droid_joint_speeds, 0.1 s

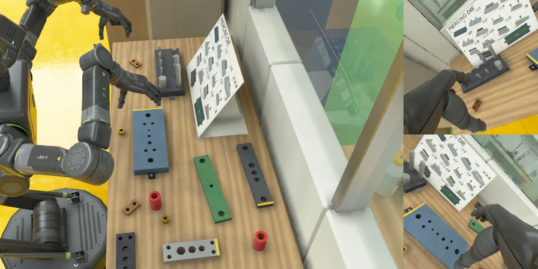R joints 123 40 -77 113 85 -97 70, 454 -115 243, 0 0 -100, 100 5 0, 96, tips 15 -12 123, 21 106 124, 4 106 125, -13 107 122, -28 104 102. L joints 121 71 -73 120 88 -94 47, 427 298 227, -1 0 -100, -100 3 1, 85, tips 15 4 124, 24 -94 126, 6 -98 125, -10 -40 66, -21 -39 60. Torso joints 197. Base. Camera 384 -1108 1163, 19 65 -74, 97 -26 1

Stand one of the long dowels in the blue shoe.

[-0.22, 1.06, 0.39, 0.54, 0.42, 0.26, -0.97, 0.00, 0.000, 0.000, 0.000, 0.000, 0.000, 0.000, 0.000, 0.000, 0.000, 0.000, 0.000, 0.000, 0.000, 0.000, 0.000, -0.48, -0.26, -0.17, -0.53, -0.37, 0.59, -0.52, 0.31, 0.000, -0.049, 0.000, 0.000, 0.047, 0.001, 0.000, 0.046, 0.000, 0.000, 0.000, 0.000, 0.000, 0.000, 0.000, 0.000, 0.000, 0.000, 0.00]
